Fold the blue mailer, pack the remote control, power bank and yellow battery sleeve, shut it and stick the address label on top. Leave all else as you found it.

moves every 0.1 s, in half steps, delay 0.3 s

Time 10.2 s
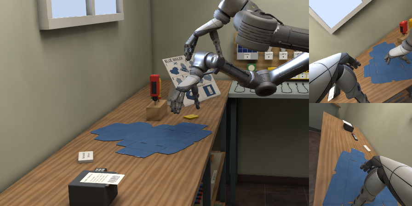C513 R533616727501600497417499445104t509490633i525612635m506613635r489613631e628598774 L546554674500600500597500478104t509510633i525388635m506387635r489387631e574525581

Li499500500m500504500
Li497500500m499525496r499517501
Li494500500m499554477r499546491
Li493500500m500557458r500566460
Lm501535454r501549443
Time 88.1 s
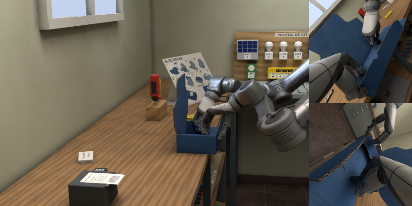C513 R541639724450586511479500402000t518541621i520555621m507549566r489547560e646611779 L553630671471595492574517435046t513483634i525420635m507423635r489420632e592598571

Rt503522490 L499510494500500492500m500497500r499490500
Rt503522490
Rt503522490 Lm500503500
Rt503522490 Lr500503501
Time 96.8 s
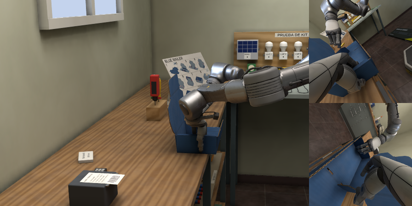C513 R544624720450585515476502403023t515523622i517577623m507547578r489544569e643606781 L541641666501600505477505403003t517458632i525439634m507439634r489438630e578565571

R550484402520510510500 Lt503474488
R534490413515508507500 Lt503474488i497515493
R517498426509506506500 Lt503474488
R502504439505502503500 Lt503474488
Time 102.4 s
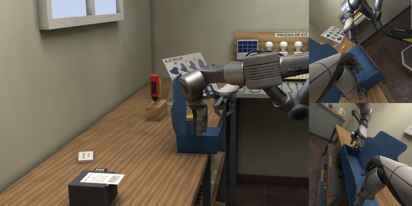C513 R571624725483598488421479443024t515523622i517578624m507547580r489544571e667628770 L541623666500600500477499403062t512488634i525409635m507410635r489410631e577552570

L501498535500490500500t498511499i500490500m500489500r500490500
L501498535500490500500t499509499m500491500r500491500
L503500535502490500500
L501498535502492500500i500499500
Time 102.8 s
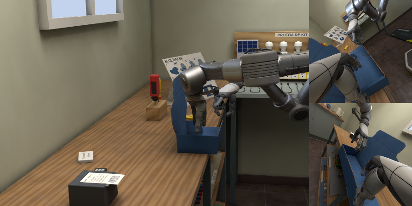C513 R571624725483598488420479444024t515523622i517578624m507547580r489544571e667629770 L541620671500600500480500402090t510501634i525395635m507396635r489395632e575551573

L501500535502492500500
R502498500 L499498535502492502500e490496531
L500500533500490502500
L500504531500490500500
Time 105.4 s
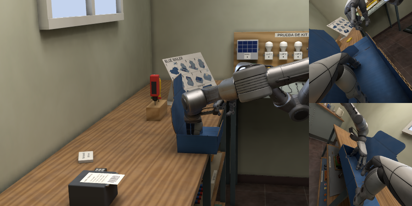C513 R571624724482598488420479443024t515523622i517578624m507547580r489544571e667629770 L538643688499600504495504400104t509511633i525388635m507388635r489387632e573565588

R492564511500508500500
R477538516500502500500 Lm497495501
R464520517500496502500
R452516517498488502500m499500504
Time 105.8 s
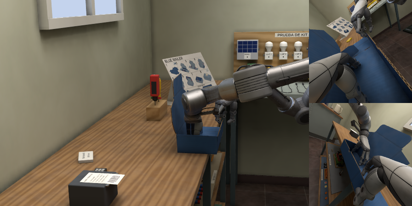C513 R572635725483598489418479447024t515523622i517578624m507547580r489544571e672632767 L538643688499600504495504400104t509510633i525388635m507388635r489387632e573565588

R444502505497478504500
R443492491495470505500
R447490477495464507500e439470508
R454490466492462509500
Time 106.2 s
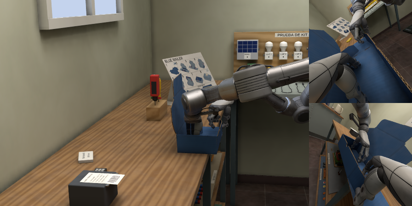C513 R564639728482598487421478443024t515522622i517578624m507547580r489544571e670631768 L538642688499600504495504400104t509510633i525388635m506387636r489387632e573565588

R464490456490462508500
R477490451488462508500 Lm498495500
R488490447486462507500t500502500
R499490445486464507500
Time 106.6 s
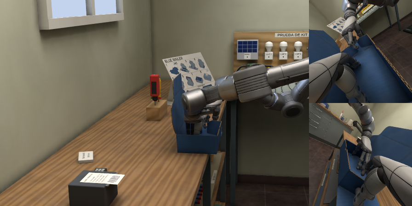C513 R554637722482596478439472426025t515522622i517578624m506547581r489544571e658624770 L538642688499600504495504400104t509510633i525388635m506388636r489387632e573565588

R511490443488470508500
R521492445489476504500 Lt500499500m499495500
R528494452491480502500
R520492473494486501500t500502500
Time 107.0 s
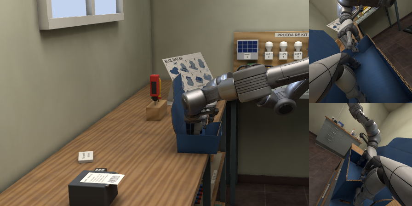C513 R552635711484593466462462416025t515522622i517578624m506547581r489544571e649620769 L538643688499600504495504400104t509510633i525388635m506387635r489387632e573565588

R504488503494496501500
R491480537493506503500
R487476565493514503500
R499478587494520501500
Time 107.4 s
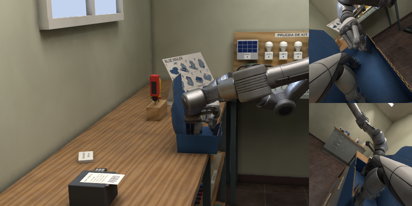C513 R556633702487590459473457414024t515523622i517578624m506547581r489544571e648621767 L538643688499600504495504400104t509510633i525388635m506387635r489387632e573565588

R517484601496524501500t500499500
R532498606500524500500e568506540
R539514603502520498500e569506534
R539532600503518496500 Lt500498501
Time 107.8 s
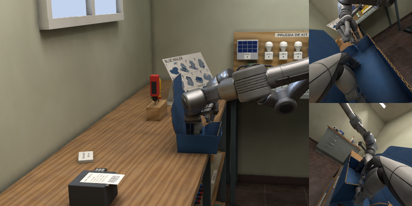C513 R555629716481588457465453419023t515524622i517578624m506547581r489544571e651620771 L538643688499600504495504400104t509510633i525388635m506387635r489387632e573565588

R540546598505516497500 Lt500497501
R540552596505516497500 Lm499495501
R541552594505516497500
R532542574505514497500
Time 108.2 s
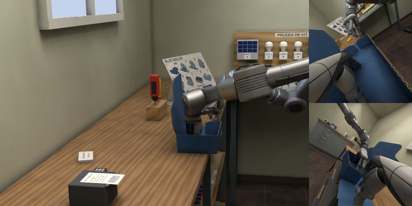C513 R562633737476589461453454425024t515523622i517578624m506547581r489544571e666621779 L538643688499600504495504400104t509510633i525388635m506387635r489387632e573565588

R517522538 Lt500497501
R504506509
Lt501496500
hold
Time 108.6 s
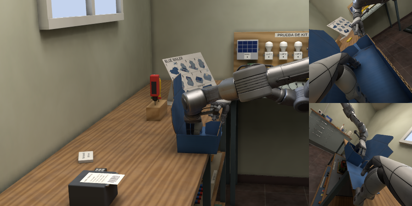C513 R569642754474590466445457429024t515523622i517578624m506547581r489544571e678622783 L538642688499600504495504400104t509510633i525388635m506387635r489387632e573565588

hold
R491520494
R484538489500498500500 Lt501495501
R483532480 Lt501496501
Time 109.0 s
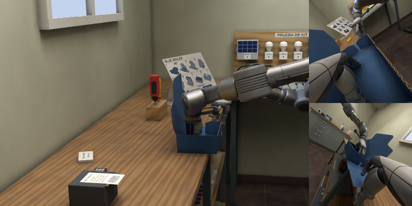C513 R570642755474591467444458428024t515523622i517578624m506547581r489544571e679622784 L538642688499600504495504400104t509510633i525388635m507387636r489387632e573565588

R487512475
R492494476 Lm498496500
R495482483
R498472491500498500500
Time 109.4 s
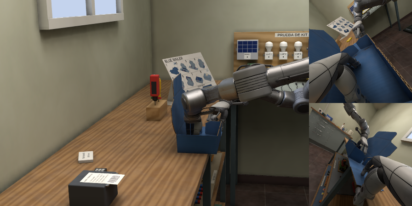C513 R567648752474591466445458428024t515523622i517578624m506547581r489544571e677623781 L538642688499600504495504400104t509509632i525388635m507387636r489387632e573565588

R499464494 Lm498497500
R500452492500496500500
R499440484500494500500e480490508
R497432475500494500500
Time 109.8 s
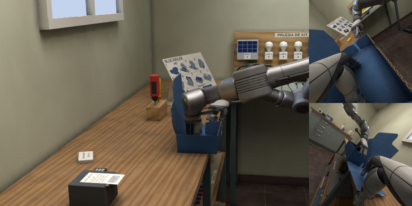C513 R566645749474591466445458428024t515523622i517578624m506547581r489544571e676623781 L538643688499600503495503400104t509509632i525388635m506387635r489387632e573565588

R495430464498494500500 L504516499
R491428451498492500500
R490432439500492500500 Lm499497501
R486442426500492500500
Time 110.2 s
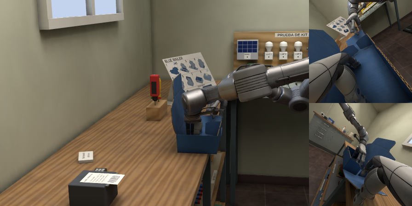C513 R566632745475591466448458426025t515522623i517578624m506547581r489544571e673621783 L538643688499600503495503400104t509510632i525388635m506387635r489387632e573565588

R484456417500490500500t500502499
R483472413498490500500
R483486413500490500500
R485498420500492500500e459510459
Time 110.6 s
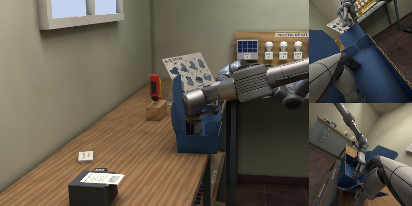C513 R563619732478591464452458423025t515522622i517578624m506547581r489544571e664618783 L538643688499600503495503400104t509510632i525388635m506387635r489387632e573565588

R488504435498492500500t500502500 Lm499498502
R494500478493492503500t501503500
R500490529489492506500t501508500m501498499
R506476575482494507500t502511500
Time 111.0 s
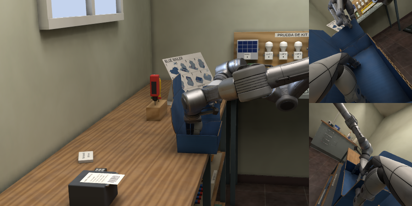C513 R560616715480591463458458420028t515519622i517578624m506548581r489544571e654618777 L538643688499600503495503400104t509510632i525388635m506387635r489387632e573565588

R511466600480496508500t501508500m501498499
R512466613480498508500m500500499
R514474615482498509500 Lm499498500
R516490617482500507500t500498500m499501500
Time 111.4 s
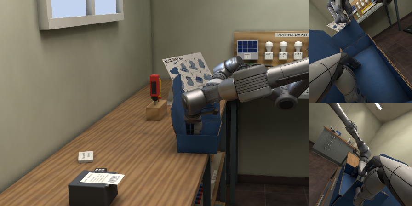C513 R560612722479587455463451421022t515524622i517578624m507547580r489544571e654617778 L538642688499600504495504400104t509509632i525388635m507387636r489387632e573565588

R517504609482500507500t499496500
R514508572487500506500
R507504528 Lm499499501
hold
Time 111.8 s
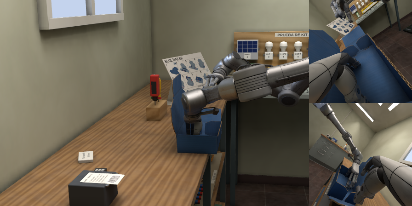C513 R563608744475579444467439428021t516526622i517578624m507547580r489544571e661614785 L538642688499600503495503400104t509509632i525388635m507387635r489387632e573565587

R498500498502500498500
hold
hold
Rt499497503i500504504m500500504r500499501
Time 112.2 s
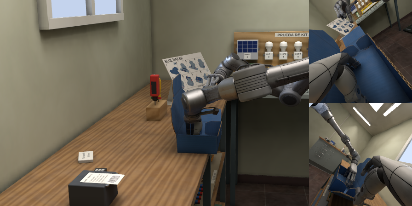C513 R564608751473576441469435431024t515523622i517578624m506547580r489544571e664614787 L538643688499600503495503400104t509509632i525388635m507387635r489387632e573565588

Rt497489510i502515511m499503522r500498514
Rt495477512i502526511m499526545r498511542
Rt495473507i506527506m500550547r497542557
Rt496479501i506517501m501560531r498568543
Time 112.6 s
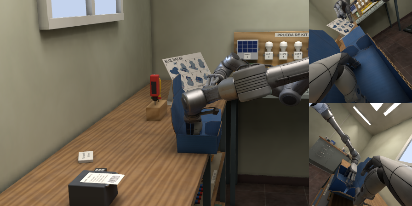C513 R564608751473577441468436430027t515521624i517581626m506547583r489543572e664614787 L538643688499600503495503400104t509509632i525388635m507387635r489387632e573565588

Rr500558518
Rt499495499i503501500m501521501r502526502
Rr502511498
R501504504t501503501i501500500m500498500r501500499
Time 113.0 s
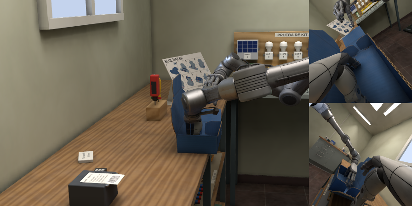C513 R564608751473577441468436430097t509493634i523612635m506601635r487594633e664614787 L538643688499600503495503400104t509509632i525388635m507387635r489387632e573565588

R505524525498506500500t501508501i500496500m500492500r500497499
R509546549498512500500t502511500i500492500m500489500r500491500 Lm499499501
R510560561498514502500t502511500i500491500m500489500r500490500
R509558557498514502500t501509500i500491500m500489500r500489500
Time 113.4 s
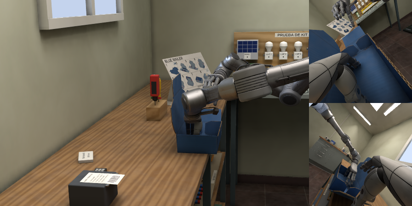C513 R564609751473576441468436430103t509492634i525611635m507611635r489610631e664614787 L538643688499600503495503400104t509509632i525388635m507387635r489387632e573565588

R506550532498512502500t501509500i500490500m500489500r500489500
R500540502500508500500t501509500i500489500m500495500r500495500
R496532487500506500500t501503500i500496500m500495500r500495500
R495530485500504502500t501503500i500496500m500497500r500496500
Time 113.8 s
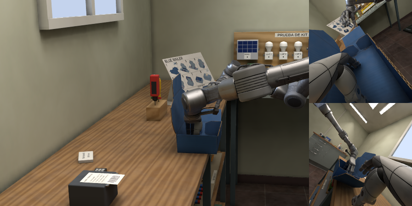C513 R566620763467575443462434435076t511505634i525599636m507596635r489597631e670617786 L538643688499600503495503400104t509510632i525388635m506387635r489387632e573565588

R497532485498504502500t500502500i500499500m500499500 Lm499500502
R495530485498506502500t500511500i500493500m500497500
R494530478t501521497i500490499m500493499
R490528466500502500500t500499500i501504501m500499500
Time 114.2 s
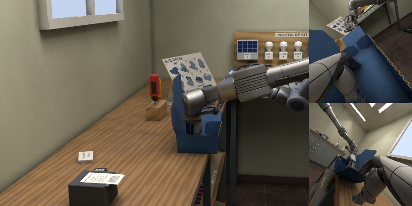C513 R565627761464574443461433437063t512511634i525590635m506590635r489590631e672620783 L538643688499600503495503400104t509509632i525388635m506387635r489387632e573565588

R484516446500496500500i502513502 Lt500497501m500496501
R479500431500490500500i503522503 Lm500496500
R474488417500486502500i503526503 Lm502493500
R472482413498484502500i503529503 Lm502492500
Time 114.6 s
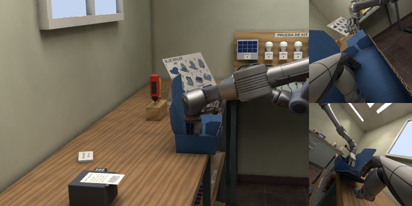C513 R565631759461572442460431440041t514521634i523570632m506586635r489589631e673623780 L538642688499600504495504400103t509509633i525388635m505390636r489387632e573565588

R470480413500482500500i502526501 Lm503491500
R474470424500478500500i499500500 Lm503490499
R479474433500476500500i499491500
R479482439500476500500t500499500m500501500r500501500 Lm502492500
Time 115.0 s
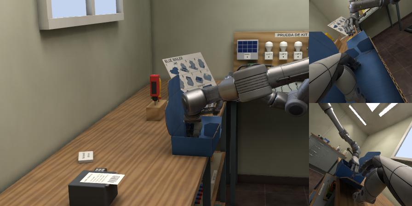C513 R560628743467571437467429438063t512513634i526597635m506589635r489589631e667624776 L537642688499600504496504400103t509508633i525388635m505391636r489387632e573565587

R480494445498478502500i499495500 Lm502494500
R483506452496480501500t500498500i499500500m500503500r500503500
R489516461496484501500t500497500i500502500m500503500r500503500 Lm501498500
R494522470498488502500t500498500i500501500m500501500r500501500 Lm501500501
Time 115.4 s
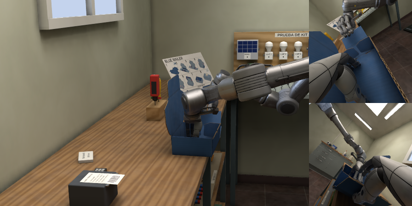C513 R556624729477571433477429433062t512512634i525591635m507589635r489589631e656622773 L538643688499600503496503400104t509509633i525388635m507384635r489387632e573565588

R498522479508494500500 Lm500501501
R497518483521498496500i500497500m500498500r500498500 Lm500502501
R496514487530500492500t500503500m500499500r500497500 Lm500503502
R499512485534500490500t501511499i500494500m500497499r500495500 Lm500504502
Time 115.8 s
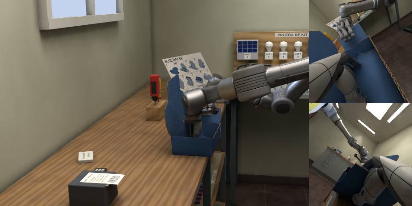C513 R554627723484569429485427433066t512509634i525592635m507592635r489592631e648620768 L538643688499600503496502400104t509509633i525388635m507382634r489387632e573564588

R499508485538500491500t501522498i499489500m500494499r500495500 Lm500505502
R497506485540500494500t501522497i499488499m500494499 Lm500506502
R496506487540500494500t501524495i499487498m500493499 Lm500507502
R498508487538500491500t499512497i500495499m500497500 Lm500507502
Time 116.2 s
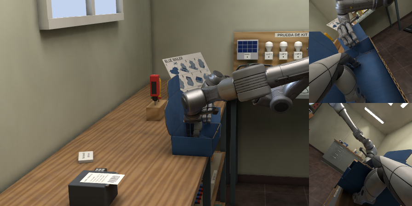C513 R554631720488581443482441421060t512513634i525588635m507590635r489589631e646618770 L538643688499600503496503400104t509510633i525388635m507383635r489387632e573565588

R500510488538500491500t500511498i500492499m500491500r500497500 Lm500508502
R500510488536500493500t499506499r500494500 Lm500509502
R499512494534500492500t500512497i500490498m500492499r500491500
R500512498530500494500t499513496i499491498m500495499r500492500 Lm500510502
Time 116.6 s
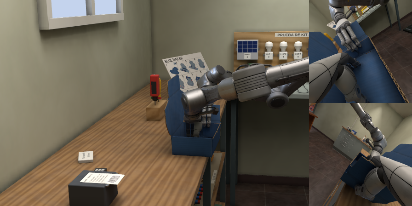C513 R553633719494595471480470407029t516534631i524575634m506582634r489585631e642613772 L538643688499600503495503400104t509510632i525388635m507383635r489387632e573565588

R502514500530500494500t499510497m500498499 Lm500511502
R502516500532500494500t500514495i499485496m500494499r500496500
R502518502534500492500t500516494i499481495m500493499r500494500 Lm500512502
R503518505532500492500t500516494m500492499 Lm500513502
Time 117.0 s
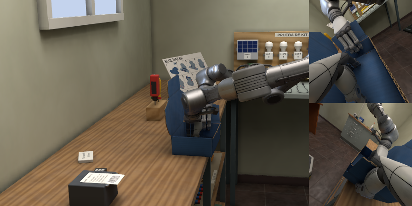C513 R553634718498600493479493403018t517539631i524573634m506573633r489576631e636608772 L538643688499600503495503400104t509510632i525388635m506383635r489387632e573565588

R505520507521500496500t500516494i499484496r500496500 Lm500514502
Rt500512496i499486497m500495499r500496499
Rt499508498i499489498m499496500r500496499 Lm500513501
Rt499504499i499490498m499497500 Lm500513501
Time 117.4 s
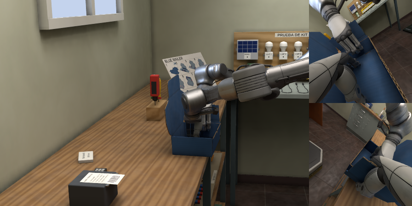C513 R553634718503599514479515403013t518542630i524572634m507571634r489571632e630603771 L538643688499600503495503400104t509509633i525388635m506384635r489387632e573565588

R507524514500500500500t499502500i499493499m500498500r500498499
R507530516487498502500t500502499i500497499m501499499r500499500 Lm500512502
R509536518476498506500t499497502i500499500m500500501
R507534518479498504500t500511497i499491498m500496499r500498499 Lm501510503
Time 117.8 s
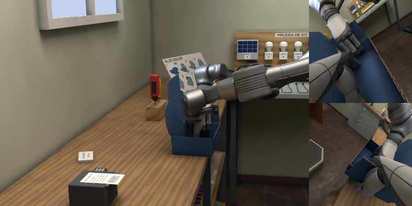C513 R553634718503599515479516403015t517541631i525572635m506571634r489570631e629603770 L538643688499600503495503400104t509510633i525388635m506388634r489387632e573565588

R506532513487498502500t502525491i498483496m499491498r500495498
Rt504533487i498478494m500488496
R504528509498500500500t503530488r500494498 Lm501508502
Rt503528489 Lm501508502
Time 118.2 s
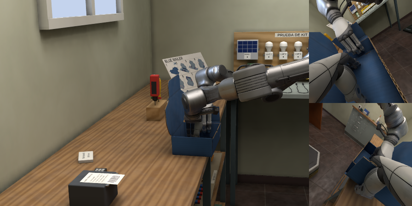C513 R553636719500600503480503402027t516533634i525577636m507575636r489573632e634606772 L538643688499600503495503400104t509510633i525388635m506390635r489387632e573565588

R504530509t503527489r500494498 Lm501507502
R504530509t503527489r500494498
R506530511t502527489 Lm501507501
Rt502526489 Lm501506501
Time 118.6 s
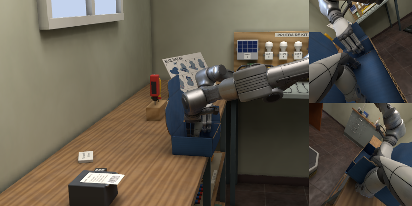C513 R553636720499600500481500402021t517538632i525577636m507575636r489573632e634606773 L538642688499600504495504400104t509509633i525388635m506389636r489387632e573565588

R506530511t502526489r500494498
Rt502526489
Rt502526489
Rt502526490r500495498 Lm501506501
R506530511500500498500t502526490
Rt502526489 Lm501505501
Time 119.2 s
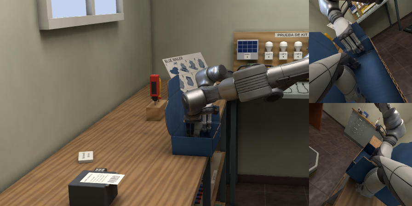C513 R553636720499600500481500402021t517539632i525578636m507576636r489574632e635606773 L538642688499600503495503400104t509508633i525388635m506389635r489387632e573565588

Rt502525489r500495499 Lm501505502
Rt502525489
Rt502525489
Rt502525489 Lm501505502
Rt502525489 Lm501504501
Rt502525489
Rt502525489
